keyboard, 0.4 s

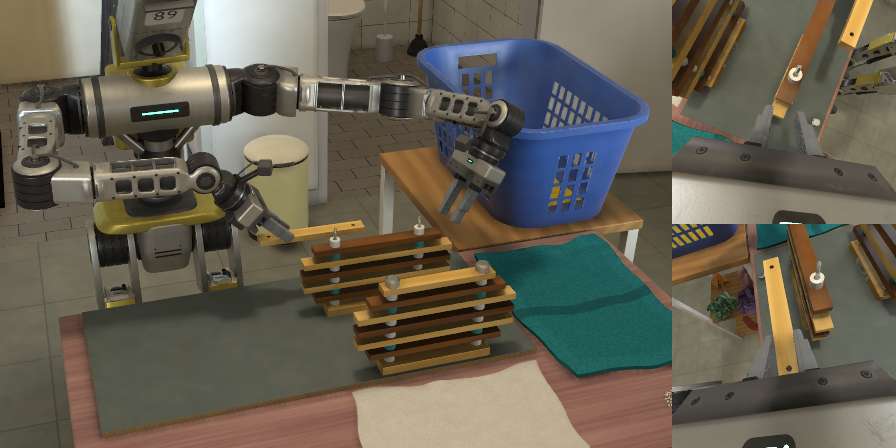R -93 942 1660, 68 70 21, 29 0 -96, 27. L 231 922 1703, -47 84 -26, -49 0 87, 31. Base. Camera 1112, 0 49 87, 100 -1 0

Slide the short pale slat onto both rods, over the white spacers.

R> d85 r37 w13 x9 L> d27 f53 w8
